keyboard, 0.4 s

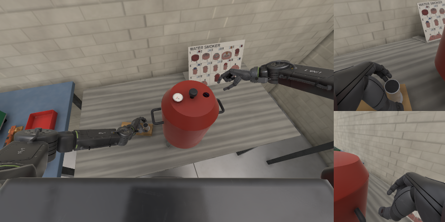R 260 473 425, -55 82 -17, -56 -21 80, 18, tips 13 18 105, 13 61 105, 5 37 62, -8 34 55, -18 33 50. L -131 743 338, 52 85 12, 23 0 -97, 56, tips 13 -5 104, 20 -74 105, 5 -73 105, -8 -34 55, -18 -33 50. Base. Head 0 59. Camera 817, 0 86 51, 100 0 0

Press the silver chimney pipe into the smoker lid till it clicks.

L> f1 x2 thumb 0 -2 0 index 0 2 0 middle 0 2 0
